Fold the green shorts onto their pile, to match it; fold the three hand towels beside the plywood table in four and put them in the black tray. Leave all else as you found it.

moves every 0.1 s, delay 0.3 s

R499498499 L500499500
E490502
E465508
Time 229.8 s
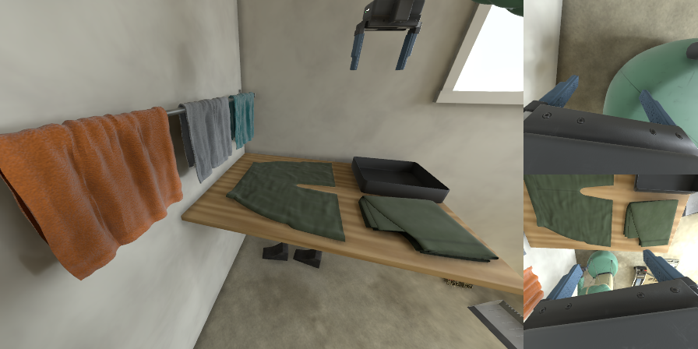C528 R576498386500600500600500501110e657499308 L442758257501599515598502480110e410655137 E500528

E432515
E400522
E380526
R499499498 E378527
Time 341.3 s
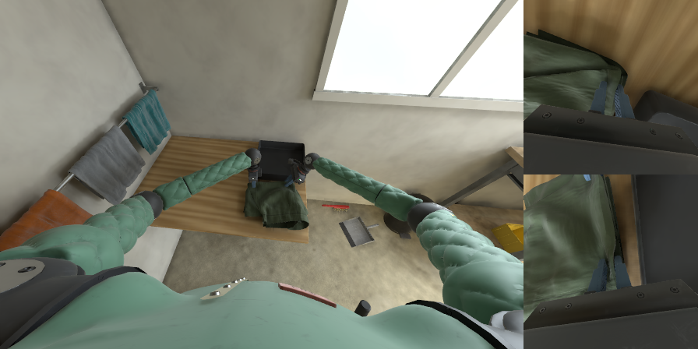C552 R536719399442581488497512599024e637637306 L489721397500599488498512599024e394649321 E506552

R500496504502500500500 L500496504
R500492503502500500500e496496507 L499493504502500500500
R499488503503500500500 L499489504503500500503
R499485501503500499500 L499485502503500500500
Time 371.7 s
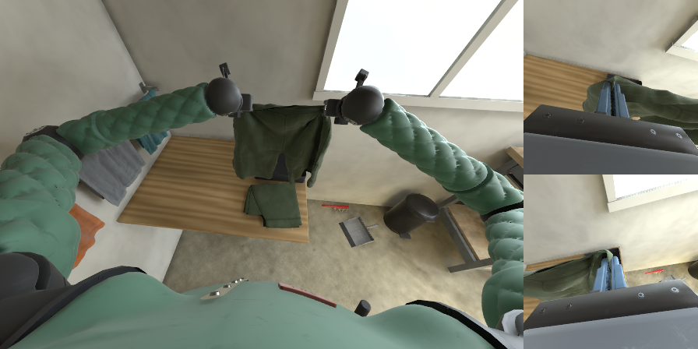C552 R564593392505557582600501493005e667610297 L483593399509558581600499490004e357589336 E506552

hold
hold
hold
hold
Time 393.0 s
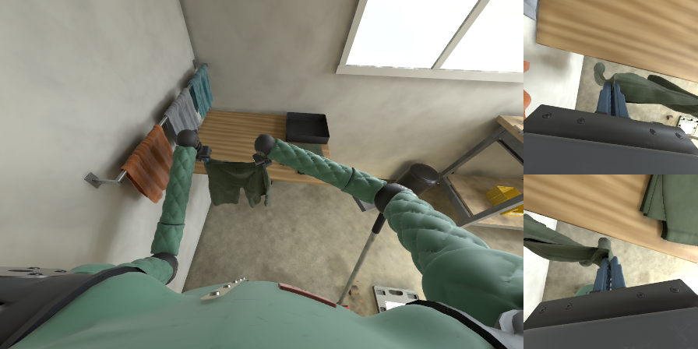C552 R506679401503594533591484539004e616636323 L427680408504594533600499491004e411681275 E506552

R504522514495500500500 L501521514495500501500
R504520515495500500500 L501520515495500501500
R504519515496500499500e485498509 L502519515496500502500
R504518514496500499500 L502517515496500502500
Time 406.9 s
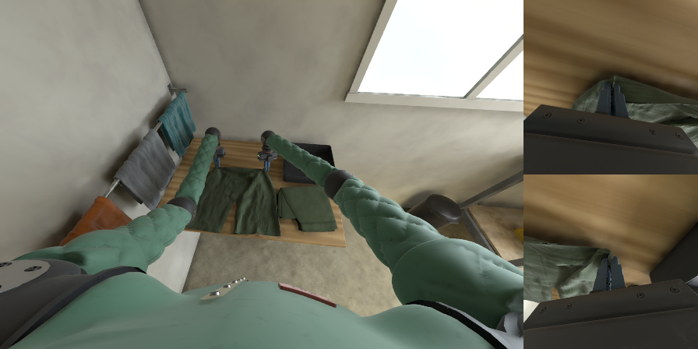C552 R509722426497596471593514535004e573634336 L429723433498596471600499492004e424659322 E506552

R505501501500500499500 L499501502
R504500502500500500531 L500501502500500501511
R504499502 L499500503
R504499502 L499499505501500500500
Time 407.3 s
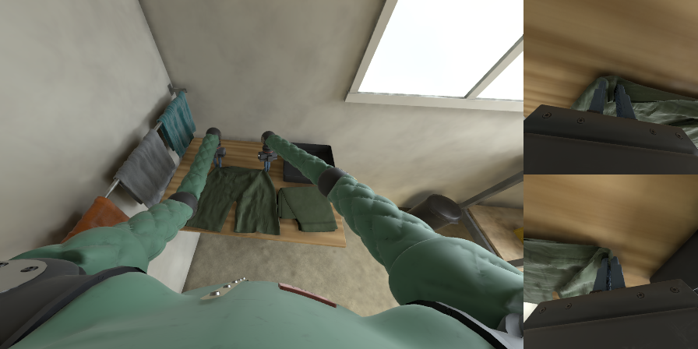C552 R510725428497595469594513532004e568633337 L429725435498595469600499492024e425656325 E506552

R506497506502500499500 L497497509502500500500
R509496511504500499503 L495496512504500500503
R511494514505500500500 L494494516505500500500
R512492515505500500500 L493492518505500500500
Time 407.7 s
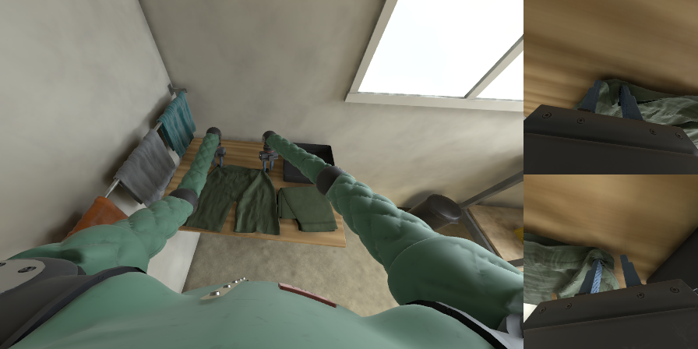C552 R511726431497595469594513532035e565631338 L428726438498595470600500492035e426653328 E506552

R511490513505500499500 L494490516505500500500
R508488510505500499500 L496489511505500499500
R504484505507501499500 L499484506507500499500
R502479502509503499503 L501478502509500499503
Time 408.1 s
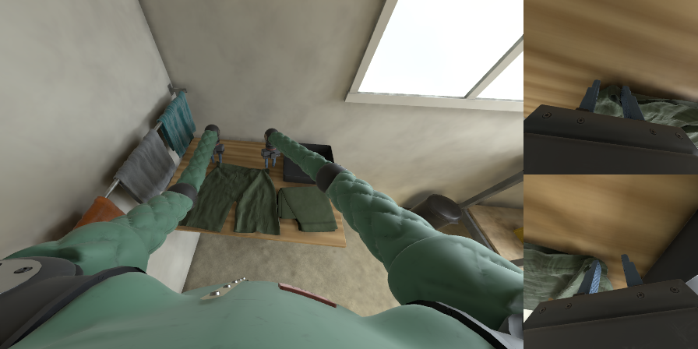C552 R516724438498597476594510533038e566628340 L425724445498597476600500492038e425649332 E506552

R500472500510504499500e519498500 L503472499510500499500
R498465500510504500500e518494502 L504465499510500499500
R496459499509504499500e517492502 L506459498509500499500
R494459498508504499500 L507459497508500500500
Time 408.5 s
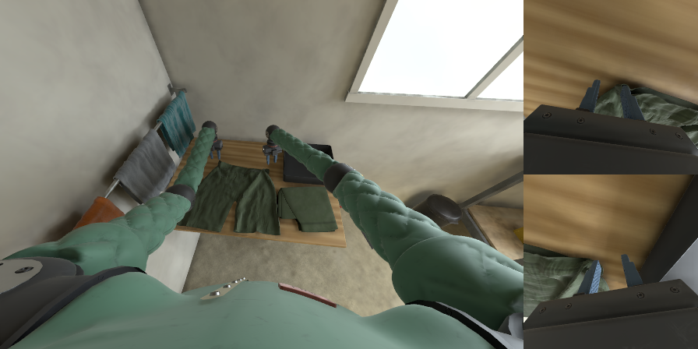C552 R517719440499599485595506532038e575630338 L424718448499599485600500492038e423652328 E506552

R495473498505502500500 L504474497505500500500
R499490498502501500500
R501499499 L501499499
hold
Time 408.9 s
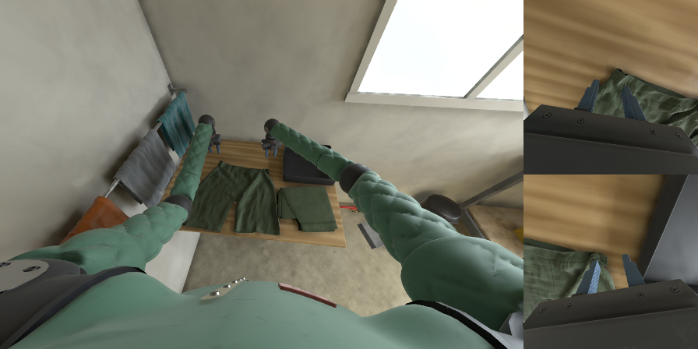C552 R514701441500600500596500527041e588628338 L426701448500600499600500492041e420658321 E506552

hold
hold
R502497497 L501497497
L502496497
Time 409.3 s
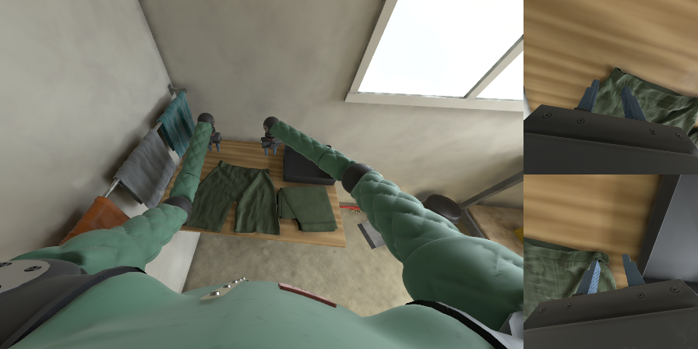C552 R514701440500600500597499526041e589628338 L427701448500600500600500492041e420658321 E506552

R502498498
hold
hold
R501498499
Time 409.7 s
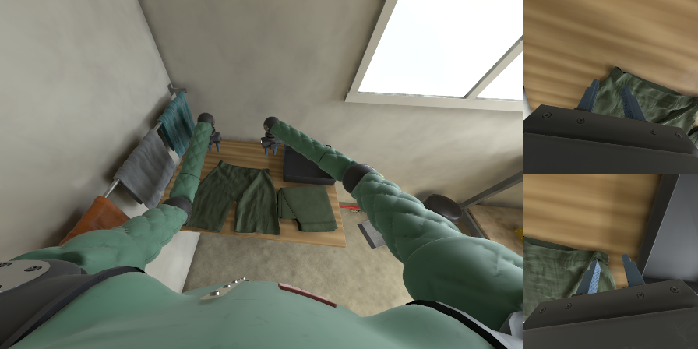C552 R514700440500600500597500526041e589628338 L427700447500600500600500492041e420659320 E506552

hold
R501499498500504500500 L502499498501500500500
R500500497500507500500 L503500497
R500501496500509500500 L504501496501500500500
R500501496500510500500 L504501497
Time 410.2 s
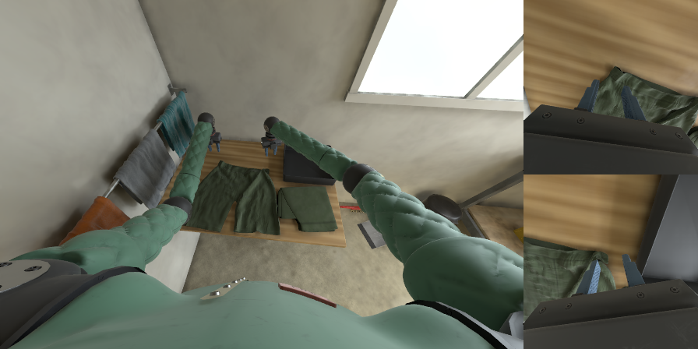C552 R515701440500600500597500524041e589628337 L427701447500600500600500492041e420659320 E506552

R500502495500511501500 L504501497501500500500
R500502496500511501500 L504501497
R501502496500512500500 L504502496501500500500
R500502495500513500500 L504502496
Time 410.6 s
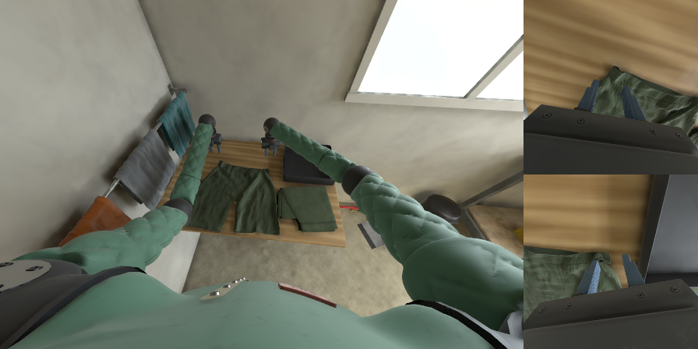C552 R514702439500600500600500510041e589630336 L428702447500600501600500492041e420660319 E506552

R499503495500514500500 L504502496501500500500
R499503495500514500500 L505502496502500500500
R500502495501515500500 L505503496
R500503495501515500500 L505503496501500500500
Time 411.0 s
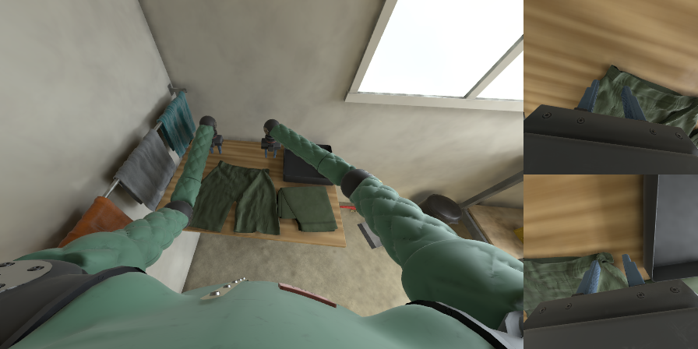C552 R514703438500600500600500493041e588632335 L429703446500600502600500492041e421661318 E506552

R500504495500516500500 L505503496501500500500
R500504495500517500500e488501501 L505503496502500500500
R499503495500518500500 L504504496
R499503495500517500500 L504504496501500500500
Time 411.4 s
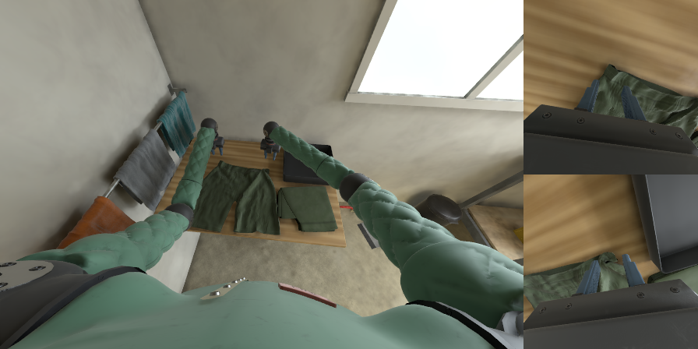C552 R514706436500600500595500469041e587636333 L431705444500600504600500492041e422663315 E506552

R499504495500518500500 L505504496501500500500
R500505495500518500500 L505503496502500500500
R500504496500519500500 L505503496
R500504496500519500500 L504504496502500500500
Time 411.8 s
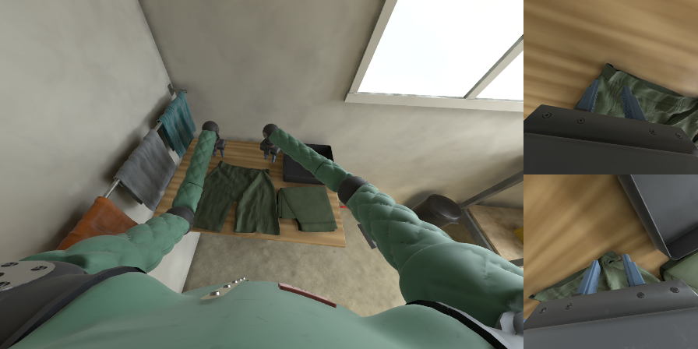C552 R513708435500600500585500448041e587638331 L433708443500600506600500492041e422665313 E506552

R500504495501517500500 L504504496
R500505495501515500500 L504505496
R500504496500513500500 L505503496
R500505496500513500500e489500502 L505504495
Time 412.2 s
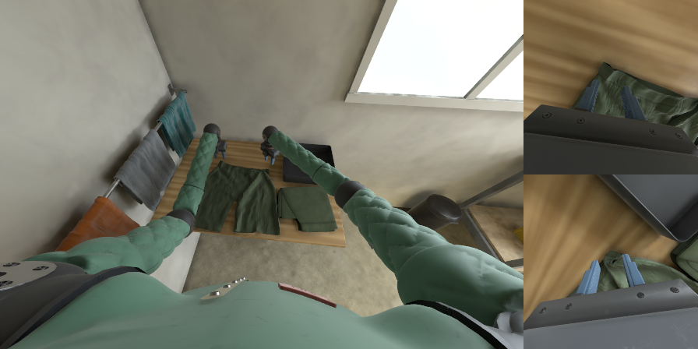C552 R513711433500600500565500424041e584642328 L435711442500600509600500492041e423667310 E506552

R500505496500513500500 L504504495
R500504496500512500500 L504504496
R499504495500512500500 L505504496
R499504496500512500497 L505504496
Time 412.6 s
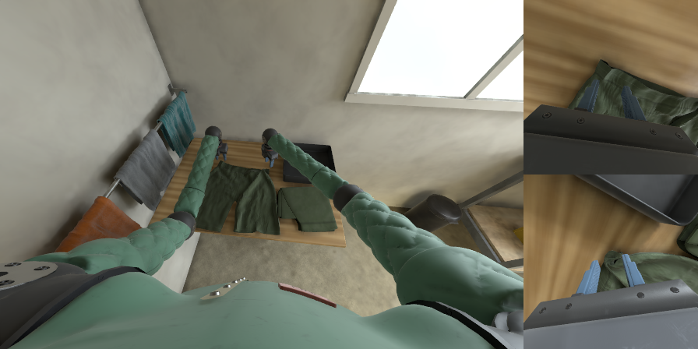C552 R512713432500600500549500413041e583644327 L436713441500600509600500492041e424668309 E506552

R499504496500512500500 L504504496
R500504496501513500500 L504504496
R500504496501513500500 L504505496
R500505497500512500500 L503504496
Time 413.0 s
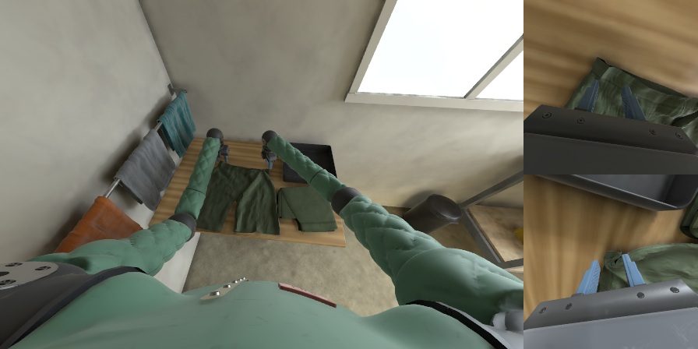C552 R512716431500600500535499406040e582646325 L438715440500600509600500492041e424669308 E506552

R500504498500512500500 L502504496
R501505498500512500500 L502504497
R501505498500512500500 L502504498
R500505498500510500500e490498504 L502504499
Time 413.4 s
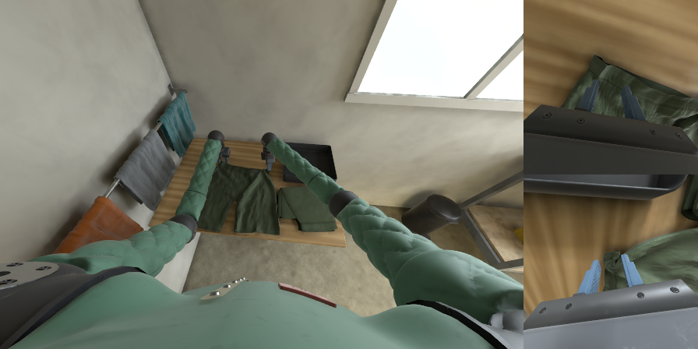C552 R512718430500600500517500401038e580649323 L439718439500600509600500492041e425669307 E506552

R500504498501506500500e492497505 L501505499
R501504499 L501505499
R501504499 L501503499
R501505499 L501504499
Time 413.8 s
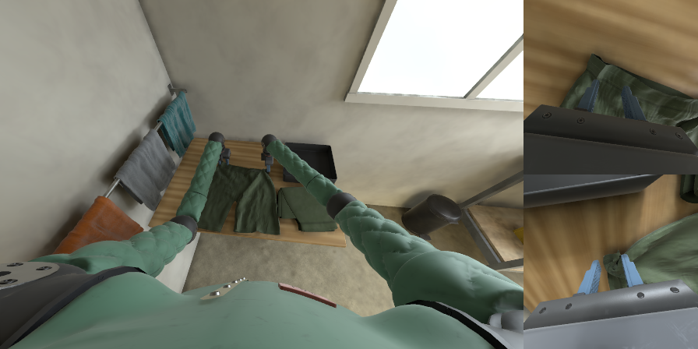C552 R512721430500600500501500400038e578650322 L439721438500600509600500492041e425670307 E506552

R500504499 L500504499
R500504499 L500504499
R501504499 L501504499
R502504498 L501504499
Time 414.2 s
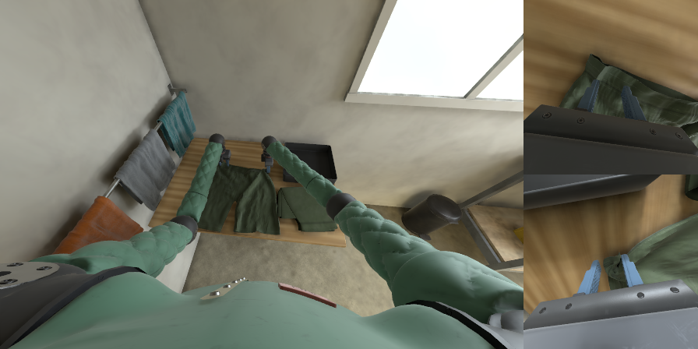C552 R512724430500600500500500400038e578651322 L439723438500600509600500492041e426670307 E506552

R501504498 L501503499
R501503499 L501502499
R500503499 L501503499
R501503499 L500503499
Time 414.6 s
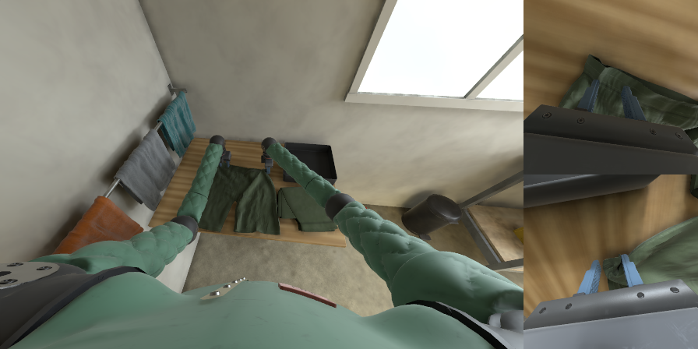C552 R512726430501600500501500400038e577651322 L439726438500600509600500492041e426670306 E506552

R501503499 L500502499
R501503499 L501502499
R501503499 L501502498
R501502499 L501502498
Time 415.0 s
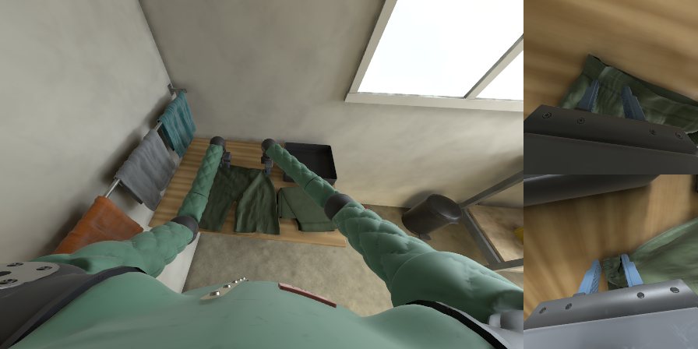C552 R512728430500600500501500400038e576651321 L439728438500600509600500492041e426670307 E506552

R501501499 L500502499
R500501498 L500501499500500500497
R500501498
L501499499
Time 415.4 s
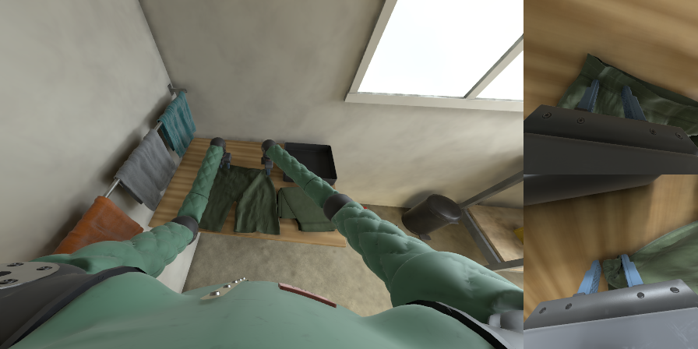C552 R512730430500600500501500400038e575651321 L439730438500600509600500492041e426670306 E506552

R501500499
hold
hold
L501499499500500500503
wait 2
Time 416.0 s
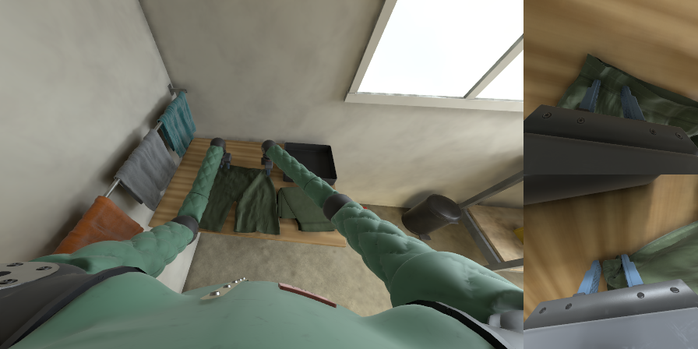C552 R512730430500600500501500400038e575651322 L439730438500600509600500492038e426670307 E506552

R501500499500500500488 L500499499500500500497
hold
hold
hold
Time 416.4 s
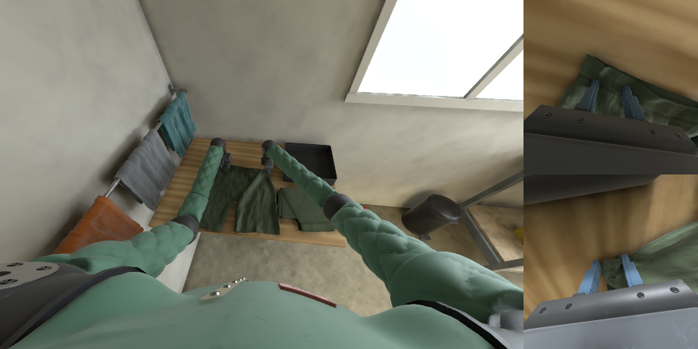C552 R512730430500600500501500400038e575651322 L439730439501600508600500492041e426670307 E506552

R501500499500500500490
R500500499500500500490
R500500499501500500495
hold
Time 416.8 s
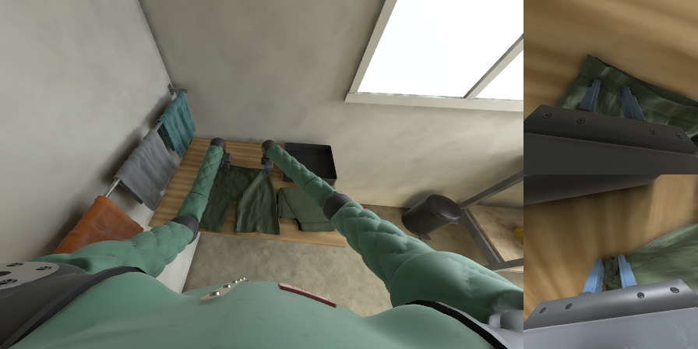C552 R512730430500600500501500400017e574651322 L439730439501600508600500492038e426670307 E506552

R501500499 L501498499501500500503
R501500499500500500487
L500499499500500500500
R500502498 L500499499500500500497
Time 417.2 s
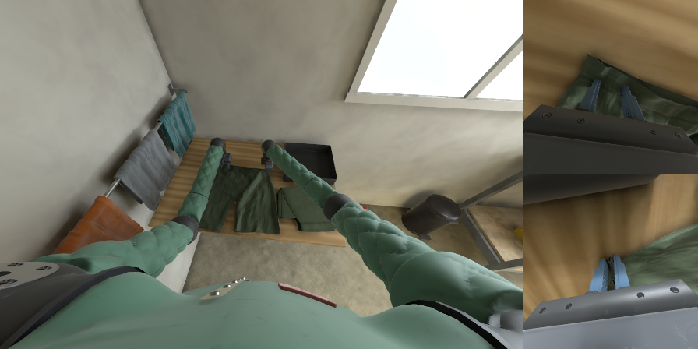C552 R511730430500600500501500400013e574651322 L439730439501600509600500492038e426670307 E506552

R500500499
R500500499
R500500499
hold
